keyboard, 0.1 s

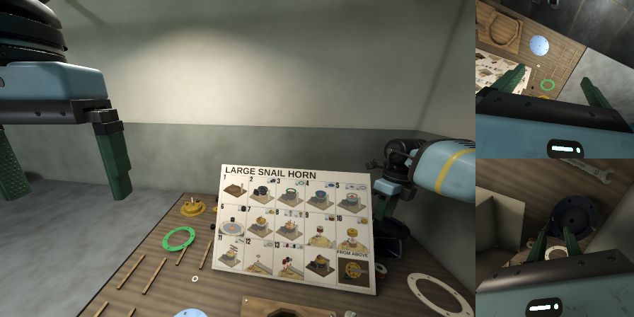R 458 347 439, 0 100 0, 93 0 38, 34. L -191 95 168, 0 100 0, -100 0 0, 110. Base. Camera 464, 0 34 94, 100 0 0

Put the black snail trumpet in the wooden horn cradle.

R> f5 s1 q1
